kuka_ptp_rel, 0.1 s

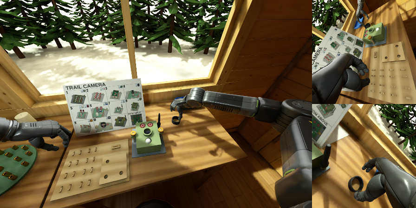R joints 87 57 -95 104 58 -54 48, 530 -249 77, -1 0 -100, 98 17 -1, 69, tips 15 5 125, 23 88 126, 6 89 125, -10 40 66, -22 40 59. L joints 98 83 -90 119 109 -60 -27, 379 289 172, 0 1 -100, -51 86 0, 13, tips 15 -33 125, 24 -61 126, 7 -61 126, -10 -41 66, -22 -39 59. Torso joints 290. Base. Camera 97 -18 562, 74 -17 -65, -22 -98 1

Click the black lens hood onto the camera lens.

R: PTP_REL {A1 -1.20, A2 -0.32, A3 -0.18, A4 -0.99, A5 -0.89, A6 1.20, A7 0.08}
R: GRIP(68.6)
L: GRIP(12.2)
